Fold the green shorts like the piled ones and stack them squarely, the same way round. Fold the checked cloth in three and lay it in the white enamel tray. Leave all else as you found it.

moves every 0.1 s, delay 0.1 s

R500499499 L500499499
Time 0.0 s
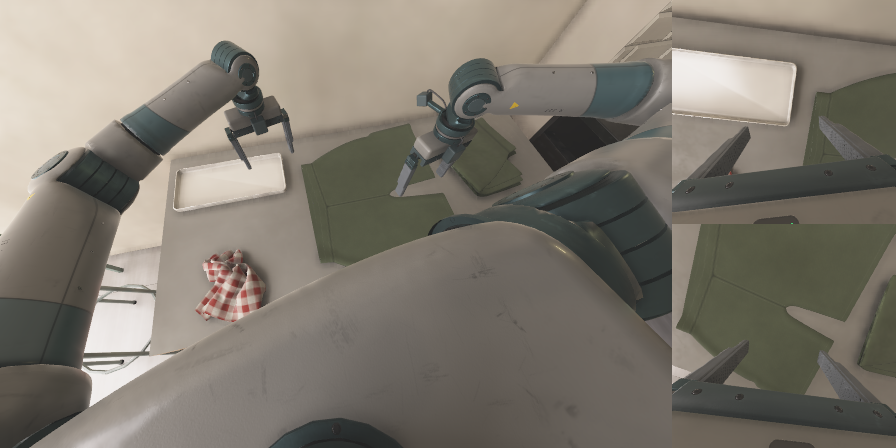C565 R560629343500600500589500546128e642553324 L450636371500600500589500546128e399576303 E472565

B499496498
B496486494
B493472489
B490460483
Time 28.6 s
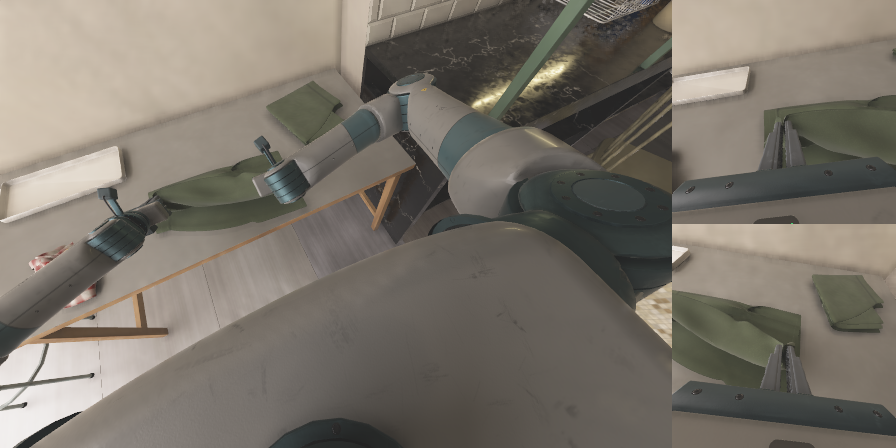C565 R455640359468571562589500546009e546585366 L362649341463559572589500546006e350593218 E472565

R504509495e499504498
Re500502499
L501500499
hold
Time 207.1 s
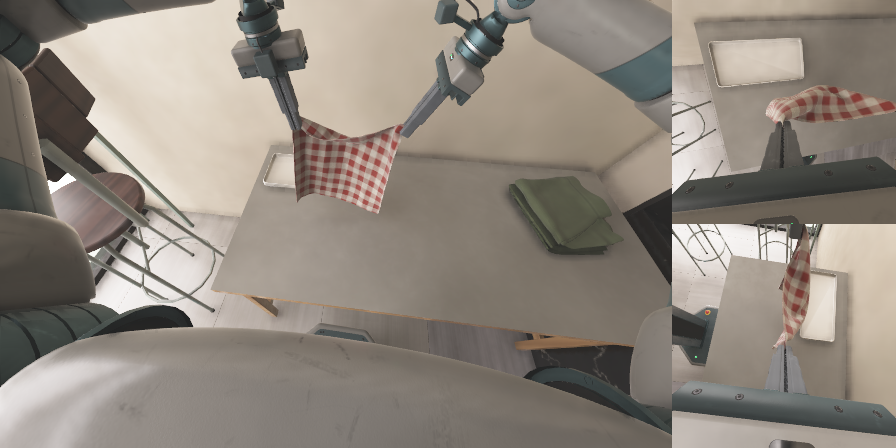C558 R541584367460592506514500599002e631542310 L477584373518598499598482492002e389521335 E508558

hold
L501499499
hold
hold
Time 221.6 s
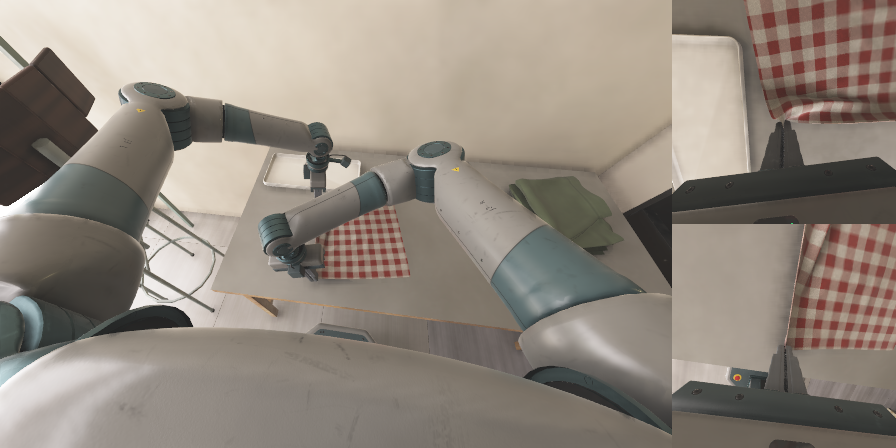C558 R484665305519598500598481501002e550579330 L484665378494600499505500400002e417562348 E508558

R483508500 L485509500
R487506500500501502500 L490506500
R490505499500501502500 L493504500501501500500e497501499
Le499498500
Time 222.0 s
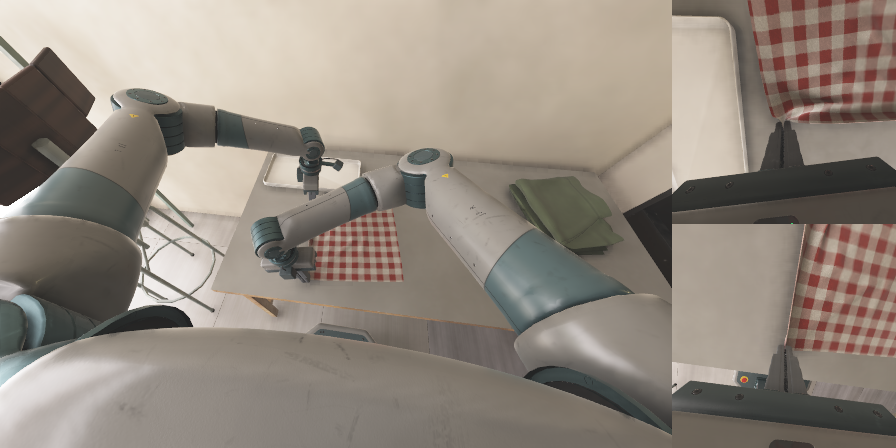C558 R478668306516599500599484499002e546583329 L479669378495600500504500400002e413564347 E508558

R498501500
hold
hold
hold
hold
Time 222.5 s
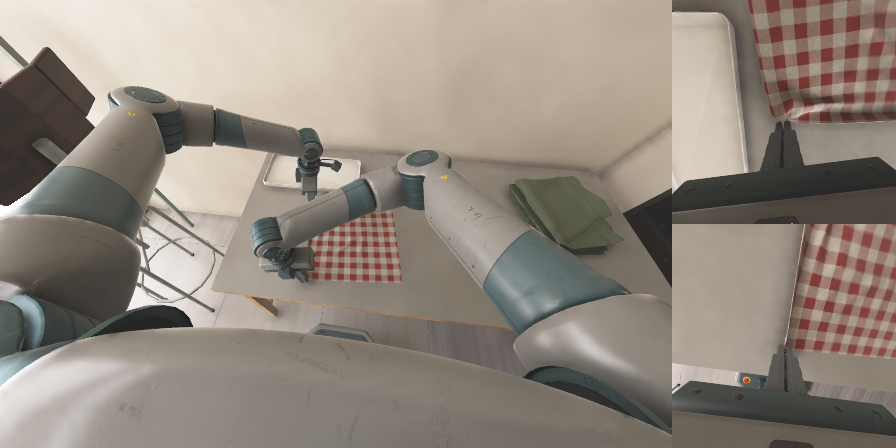C558 R477669306515599500599485498002e546583329 L478669378495600500503500400002e413563347 E508558

R500499499500500500511
R498499499500500500524
R496499499
R494499499500500500505
R491499499e491497499
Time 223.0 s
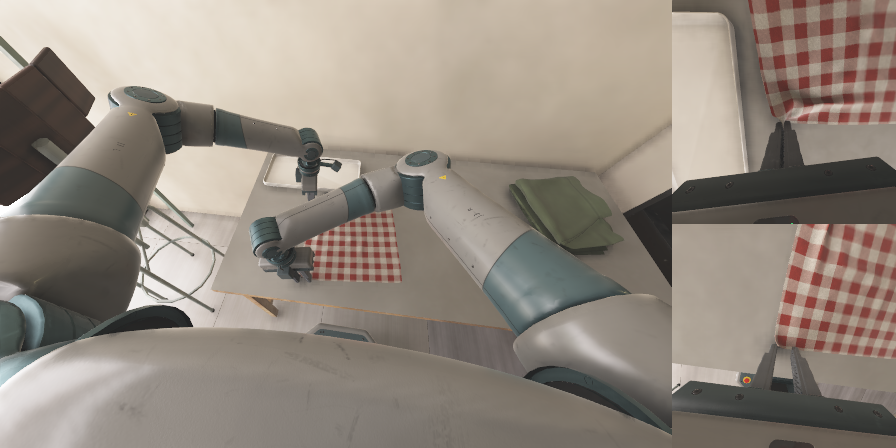C558 R476669306516599500599484498031e545583328 L478669378495600500503500400002e413563347 E508558

R489499499
R487498499
R487496499500500500504
R488490501
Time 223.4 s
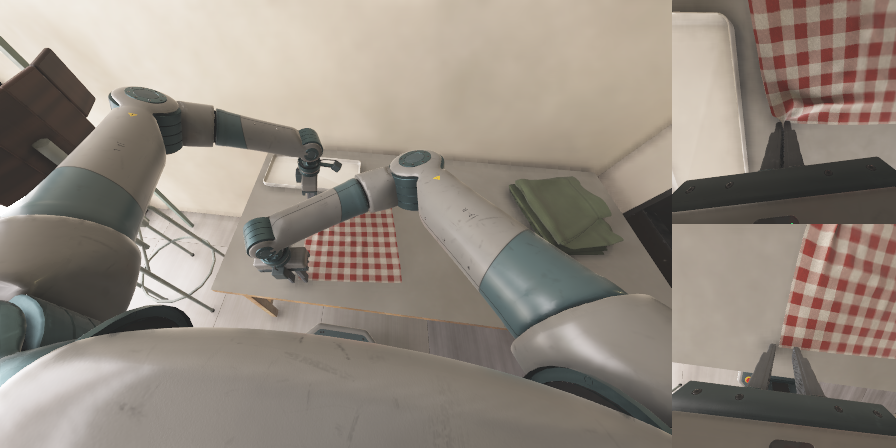C558 R473669306516599500599484498031e542583328 L478669378495600500503500400002e413563347 E508558

R490482503500499501500
R499473508500495502500
R509467513500490503503
R520466517500487503500
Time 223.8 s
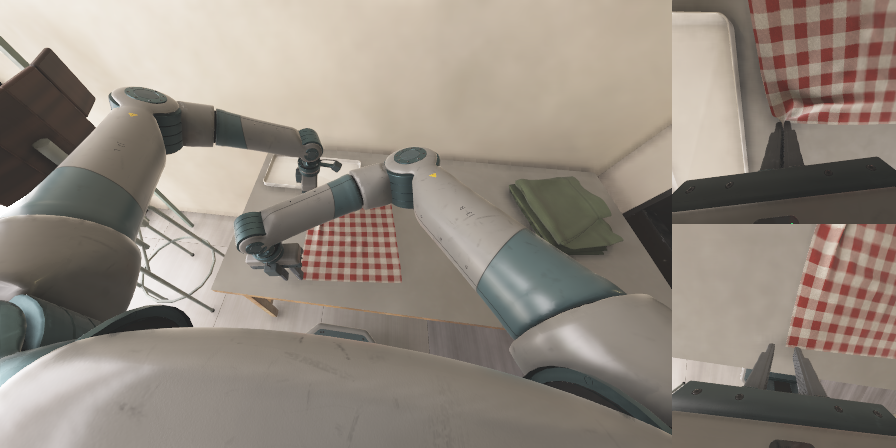C558 R469664307515599500599485500035e540580328 L478669378495600500503500400002e413563347 E508558

R527467522500487503500
R533472525500487503500
R536478526499487503500
R537486527499485503500e548482506
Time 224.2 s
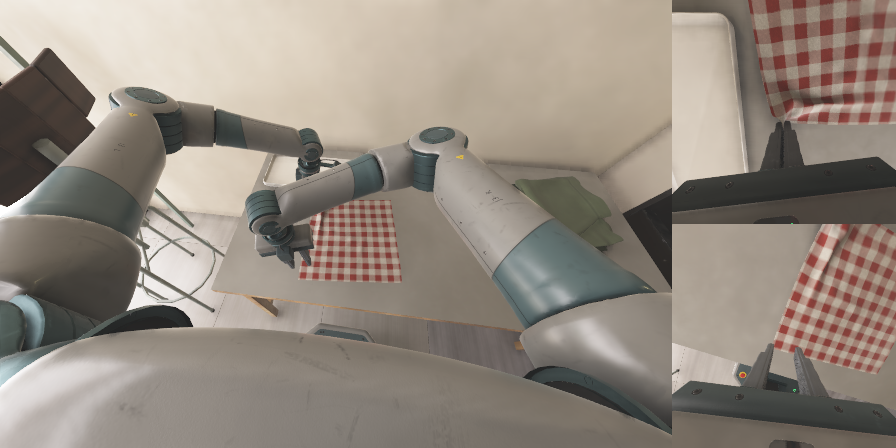C558 R477654314511599502598489515038e550572332 L478669378495600500503500400002e413563347 E508558

R537492527499483503500e548483504
R537496528499481503500
R538498529499480502500
R539498531499480502500
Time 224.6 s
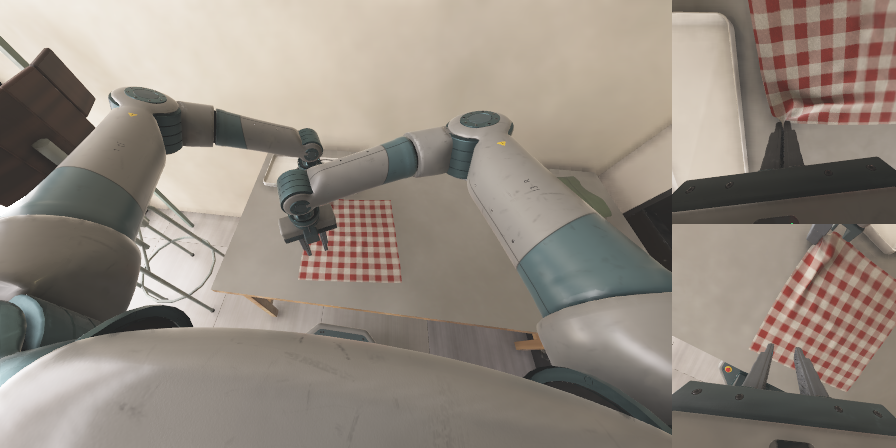C558 R490650325507600502593493536038e570565334 L478669378495600500503500400002e412563347 E508558

R540499532499480502500
R540499533499481502500
R540499533499481502500
R540499533499481501500
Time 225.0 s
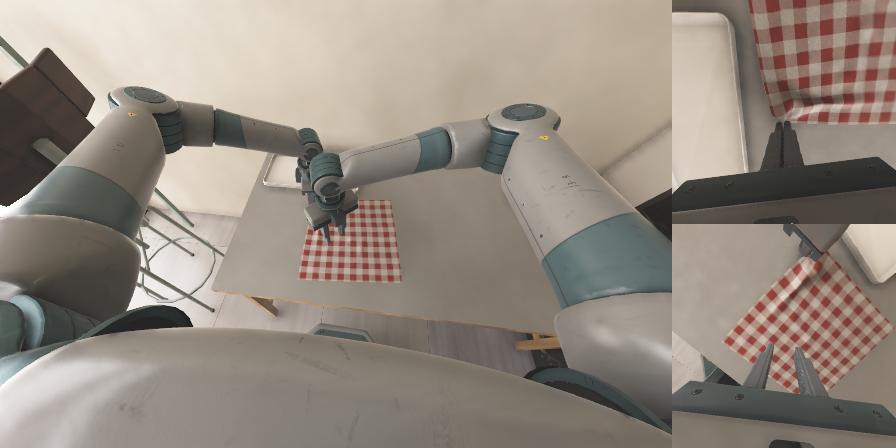C558 R502650334504600502584496554038e581562333 L478669378495600500503500400002e412563347 E508558

R540499533499481502500
R539499533499481502500
R539499534499481502500
R538500534499479501500e527493491
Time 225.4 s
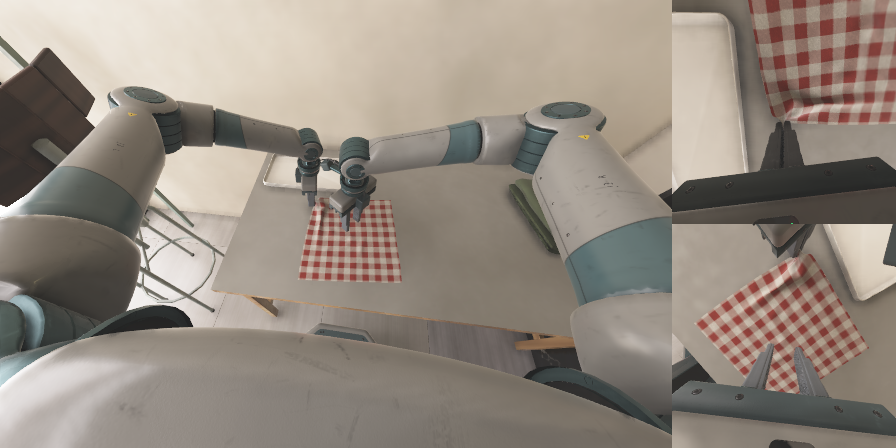C558 R516650347501600501568499573038e597560329 L478669378495600500503500400002e412563347 E508558

R538501535500479501500e523492492
R537503535500478500500e518496493
R537504535500478500500e515498494
R536507535500477500500
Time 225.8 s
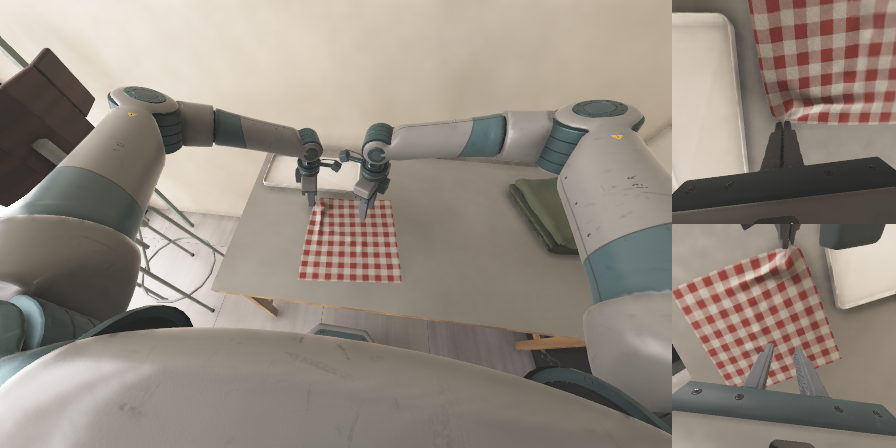C558 R528651359500600500548500587038e604558326 L478669378495600500503500400002e412563347 E508558

R535509535501477500500
R533511534501477500500 L500499499
R531513532501478500500
R527512528501480500500
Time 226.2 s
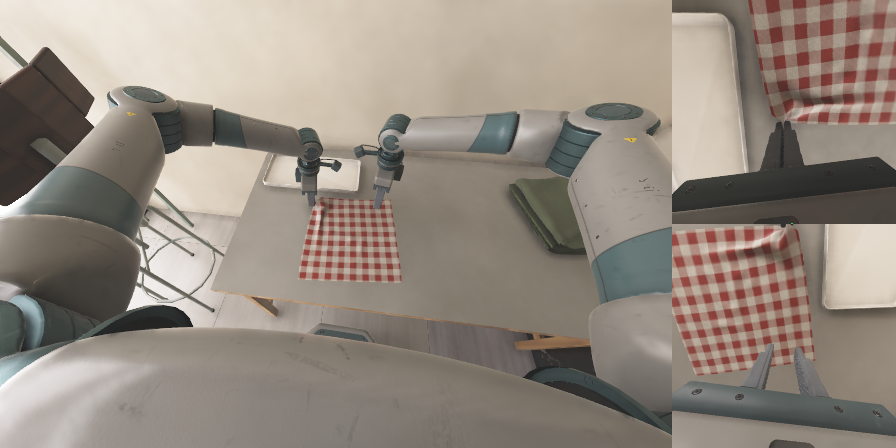C558 R538653369500600499527501596038e606558325 L478669378495600500503500400002e412563347 E508558

R522511524501483500500
R517508518501487500500
R511506513501491500500
R506503507
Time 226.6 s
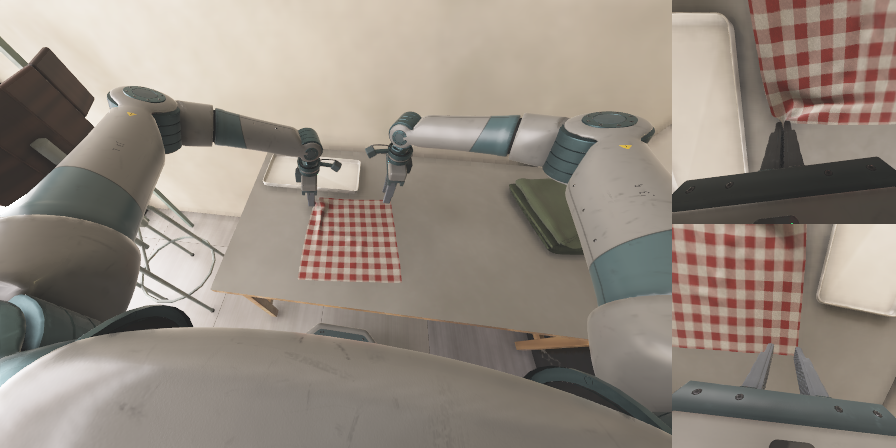C558 R546657378500600499507501600038e607561324 L478669378495600500503500400002e412563347 E508558

R503501503501497499500
hold
hold
R500499499500500500500
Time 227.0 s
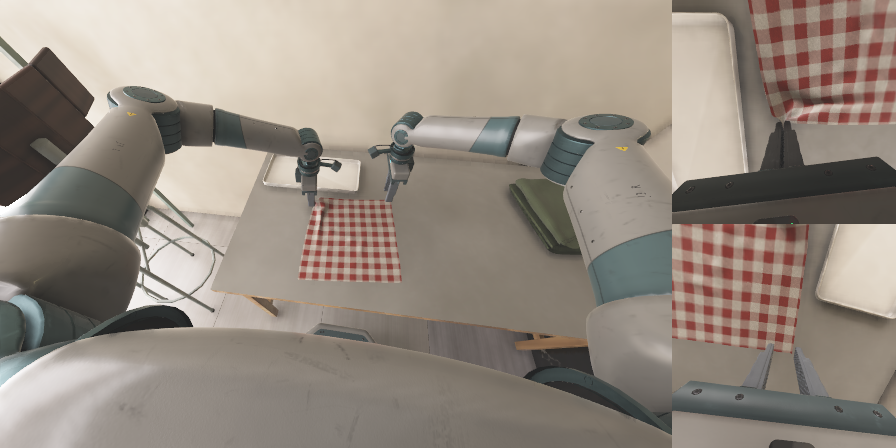C558 R548658380500600500502500600038e607562325 L478669378495600500503500400002e412563347 E508558

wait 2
R501503498
R502507498
R503514498
R503518498e497510499
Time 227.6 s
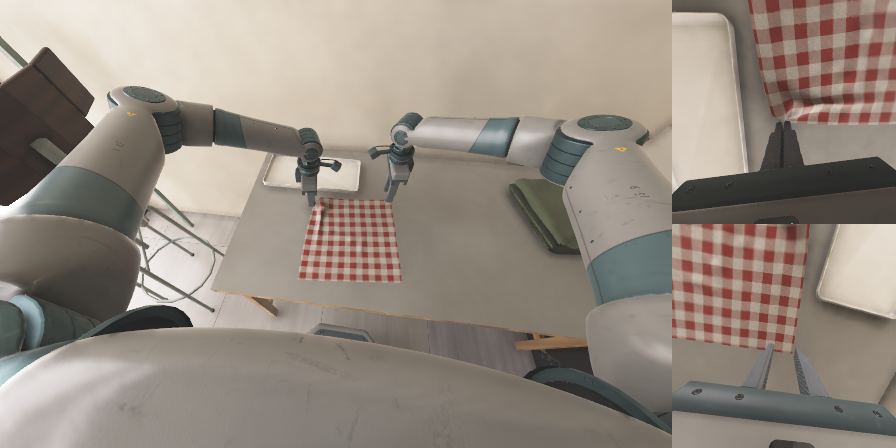C558 R548659380500600500502500600038e607563324 L478669378495600500503500400002e412563347 E508558

R502520498e494513500
R501520498e494511500
R500519498
R500515499
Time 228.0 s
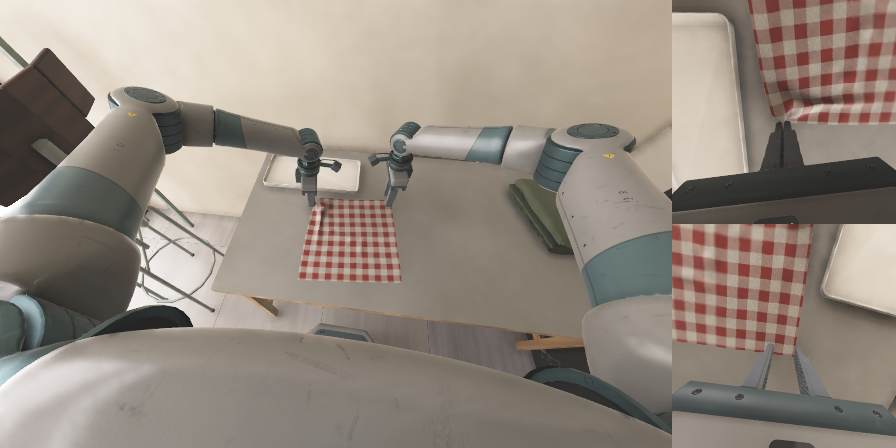C558 R549666380500600500502500600038e606566324 L478669378495600500503500400002e412563347 E508558

R500508499
R500504499
hold
hold
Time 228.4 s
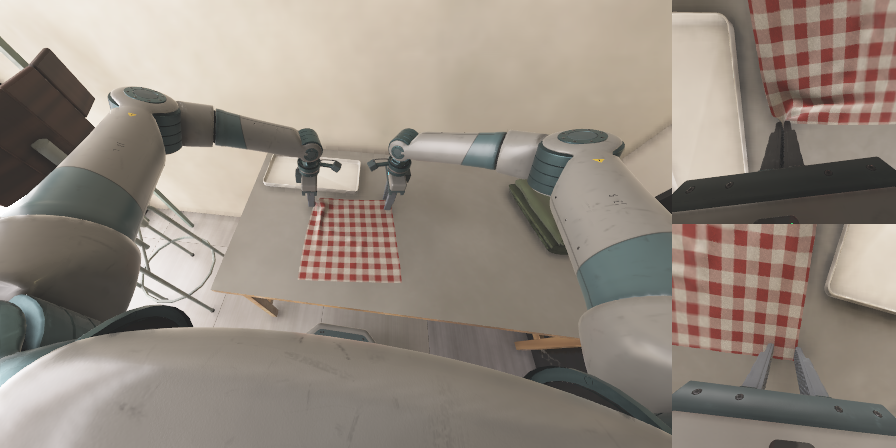C558 R549670379500600500502500600038e605569324 L478669378495600500503500400002e412563347 E508558

R500499499
hold
R500499499
R500501499
R500502499
R500503499
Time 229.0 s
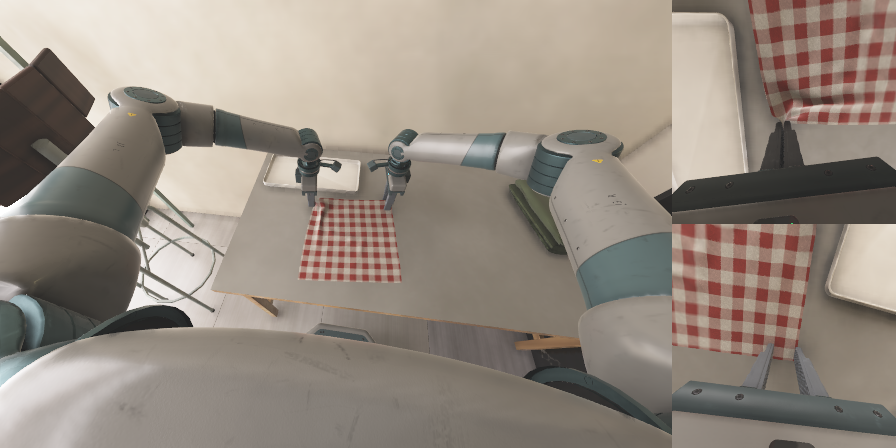C558 R549671380500600500502500600038e605569324 L478669378495600500503500400002e412563347 E508558

R500503499500501501500
R500504499
hold
R501501499500500500500
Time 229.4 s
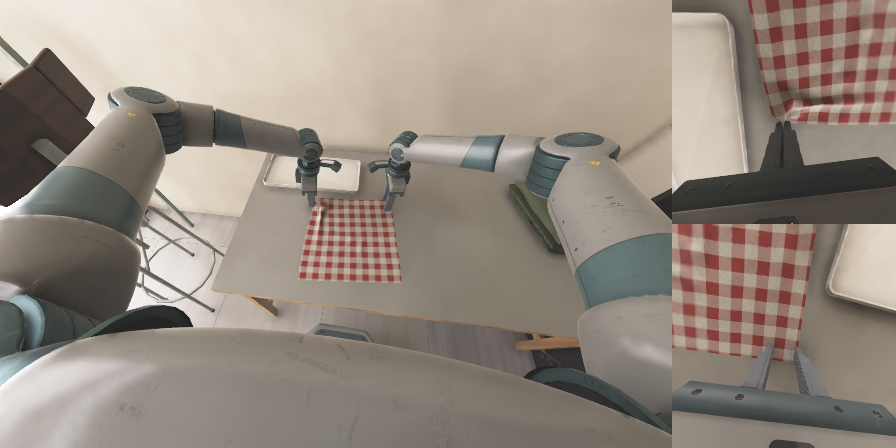C558 R549672380499600500502500600038e604570324 L478669378495600500503500400002e412563347 E508558

R500499499
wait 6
R500500499
R500501499
hold
R500501499500500500496
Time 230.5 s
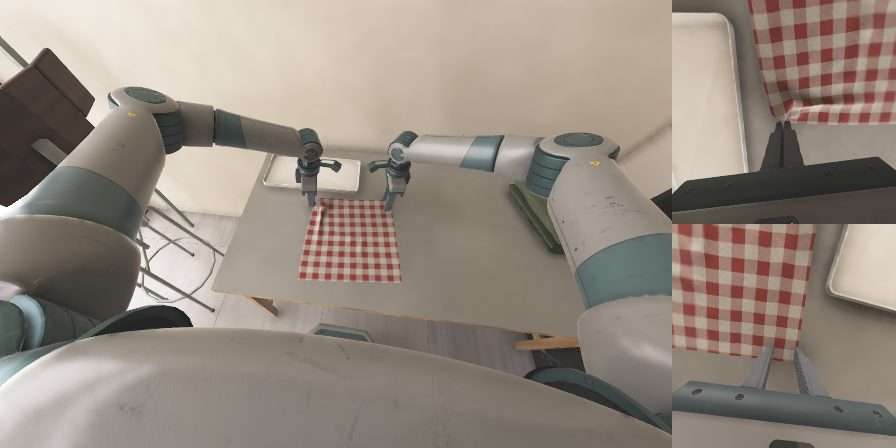C558 R549672380500600500502500600038e604570324 L478669378495600500503500400002e412563347 E508558

R500501498
R500501497500500500494
R500501496
R501501495500500500497
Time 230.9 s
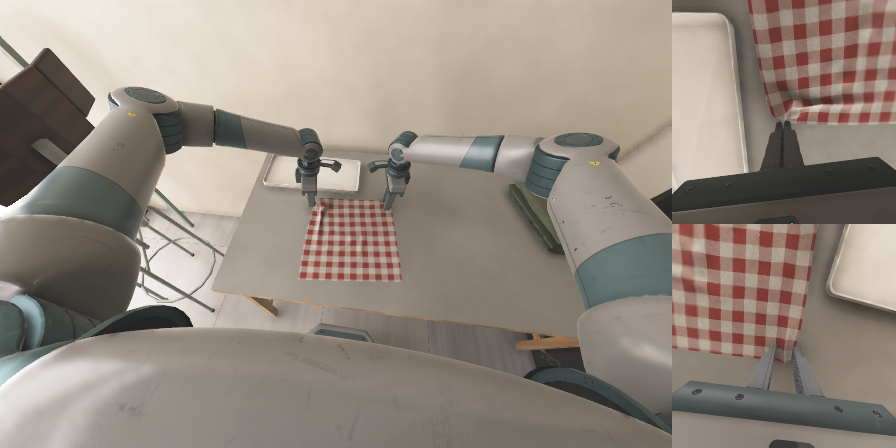C558 R549672379500600500502500600029e605570324 L478669378495600500503500400002e412563347 E508558

R501501495
R501502495500500500495
R500502495
R500502495500500500497
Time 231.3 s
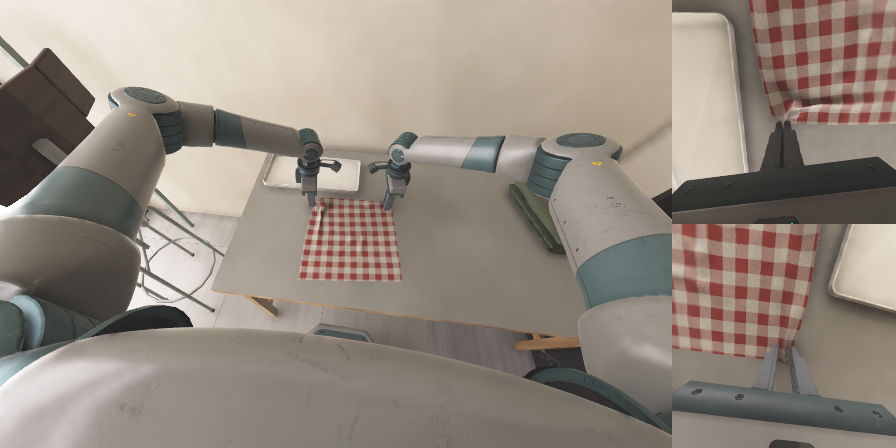C558 R549672379500600500502500600021e605570324 L478669378495600500503500400002e412563347 E508558

R500502495
R501501495500500500495
R501502495
R501502494500500500493
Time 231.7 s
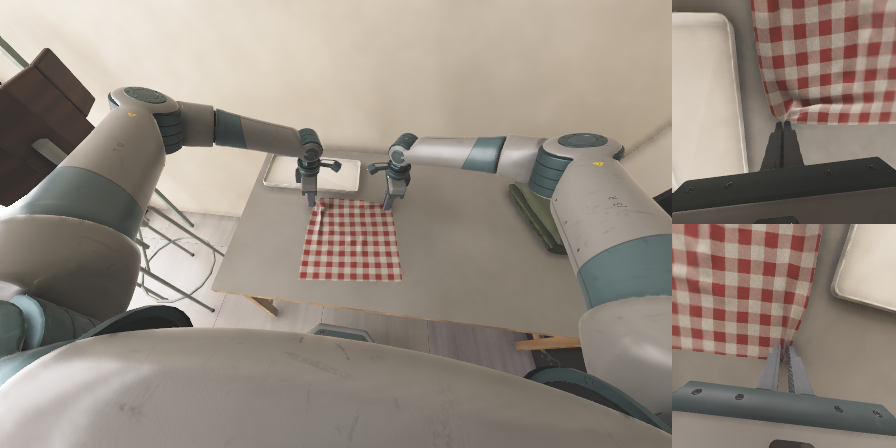C558 R549672378500600500502500600013e606570324 L478669378495600500503500400002e412563347 E508558

R500502492499500500493
R500501492
R500502493
hold
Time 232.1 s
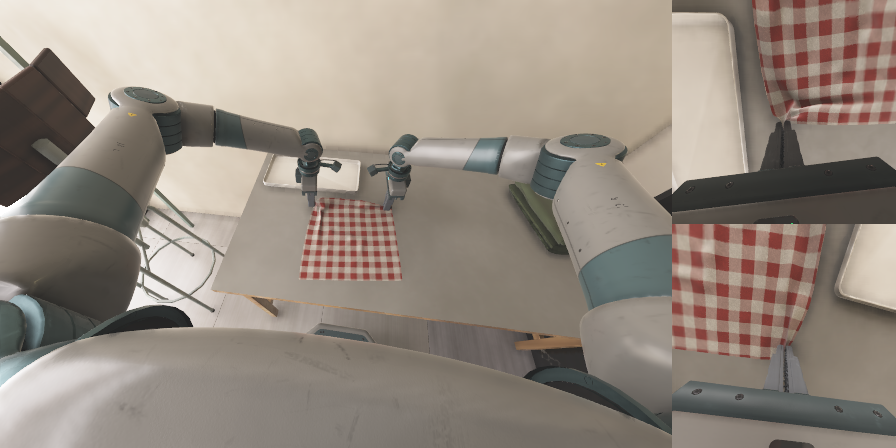C558 R549672376500600500502500600003e606570323 L478669378495600500503500400002e412563347 E508558

R500502497500500500500
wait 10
R500500498
hold
hold
R501500498
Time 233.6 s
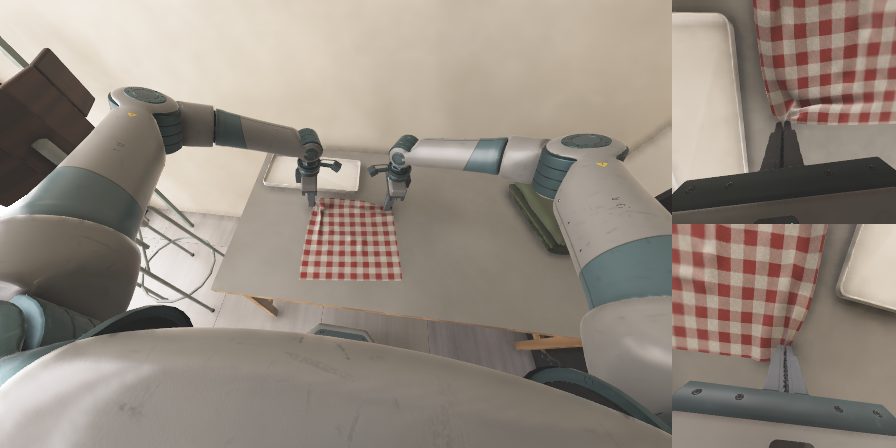C558 R549672375500600500502500600003e607570323 L478669378495600500503500400002e412563347 E508558

hold
hold
R500499498
hold
hold
R500500499500500500495
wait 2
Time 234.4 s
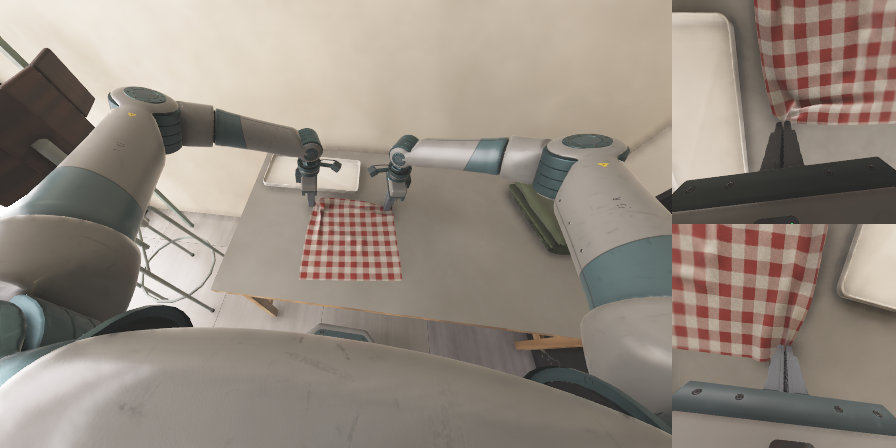C558 R549672375500600500502500600002e607570323 L478669378495600500503500400002e412563347 E508558

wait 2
R500496499502500500500 L499497499502501499500
R500491498504500500500 L498495498504502498500
R500486497507500500500 L496492495506503498500
R500482495509500500500 L496489493508503497500
